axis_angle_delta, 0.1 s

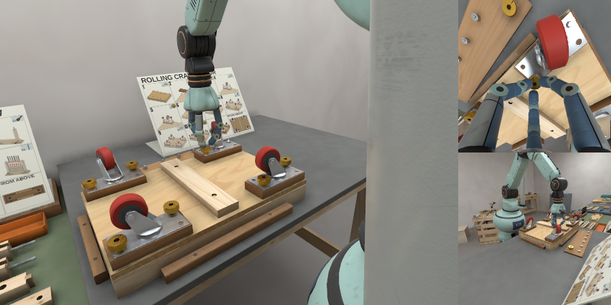R 502 -41 113, 0 0 -100, -96 -29 0, 15, tips 0 -13 147, 16 8 148, -15 7 148. Base. Camera -81 286 352, 76 -53 -39, -59 -81 -5

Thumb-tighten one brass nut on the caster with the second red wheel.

position: 0.0 0.0 0.3; rotation: 0.00 0.00 1.00 28.0; gripper: 1.2; thumb: 0.0 0.0 0.0; index: -0.4 -0.1 -0.1; middle: 0.3 0.0 -0.1
base: 0.0 0.0 0.0
